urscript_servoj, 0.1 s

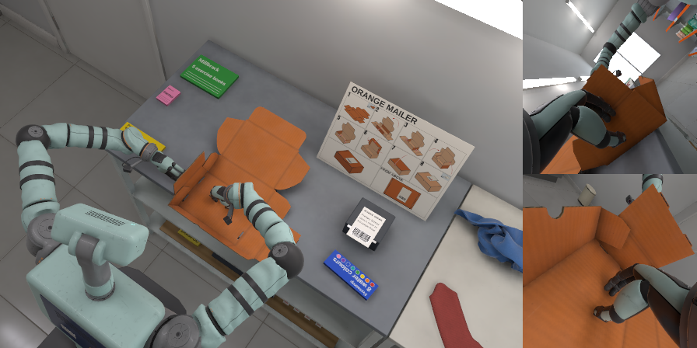R joints 106 45 -101 92 -71 34 139, 530 5 835, 6 0 -100, 9 100 0, 30, tips 13 18 105, 18 61 105, 4 61 105. L joints 86 78 -95 101 -1 48 51, 502 151 884, 7 -61 -79, -10 78 -62, 30, tips 13 -19 105, 18 -62 106, 3 -60 105. Torso joints 165. Base. Camera 16 -489 2300, 40 27 -87, 57 -82 1
servoj([1.8575, 0.7817, -1.7661, 1.6120, -1.2450, 0.5994, 2.4216]) # right
rq_move(161) # right
set_thumb([0.013, 0.018, 0.105]) # right
set_index([0.018, 0.061, 0.105]) # right
set_middle([0.004, 0.061, 0.105]) # right
servoj([1.5054, 1.3634, -1.6585, 1.7632, -0.0155, 0.8363, 0.8850]) # left
rq_move(161) # left
set_thumb([0.013, -0.019, 0.105]) # left
set_index([0.018, -0.062, 0.106]) # left
set_middle([0.003, -0.060, 0.105]) # left
set_torso([0.165])
set_base([0.000, 0.000, 0.0000])

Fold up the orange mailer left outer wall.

servoj([1.8425, 0.7754, -1.7702, 1.6058, -1.2474, 0.5895, 2.4186]) # right
rq_move(149) # right
set_thumb([0.015, 0.017, 0.105]) # right
set_index([0.018, 0.065, 0.106]) # right
set_middle([0.003, 0.061, 0.106]) # right
servoj([1.5067, 1.3626, -1.6581, 1.7634, -0.0140, 0.8332, 0.8875]) # left
rq_move(159) # left
set_index([0.017, -0.062, 0.106]) # left
set_middle([0.003, -0.061, 0.105]) # left
set_base([0.000, 0.000, -0.0001])
